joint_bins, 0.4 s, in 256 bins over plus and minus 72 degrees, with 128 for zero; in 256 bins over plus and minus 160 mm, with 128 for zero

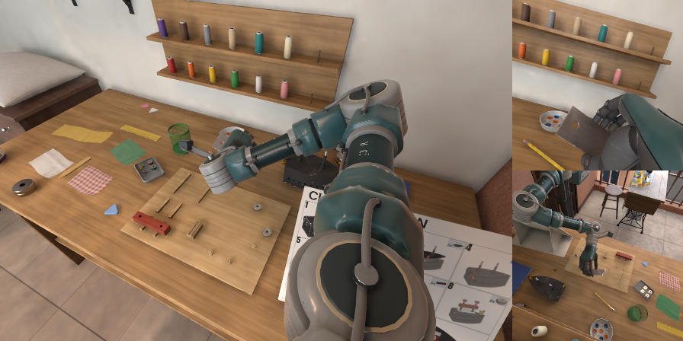R joints 87 85 -117 117 9 -94 145, 445 -535 177, 44 -44 -78, -5 -88 47, 48, tips 15 15 124, 21 77 126, 4 78 125, -12 77 121, -28 73 109. Torso joints 731. Base. Head -60 45. Camera 93 -76 655, 36 -61 -71, -86 -51 0

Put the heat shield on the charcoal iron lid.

131 154 138 133 128 138 101 89 128 128 128 128 128 128 128 128 128 128 128 128 128 128 128 128 128 128 128 128 128
